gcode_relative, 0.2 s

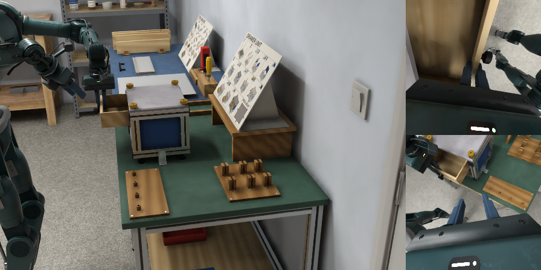R 353 -322 1151, 49 41 -77, 64 -77 0, 41. L 417 -53 1001, 0 0 -100, -100 0 0, 10. Base. Camera 476 -1816 1641, 17 90 -41, 98 -19 -2

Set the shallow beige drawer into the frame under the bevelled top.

T2 G91 G1 X23.2 Y0.3 Z0.5 A0.0 B0.0 C0.0 S0.0
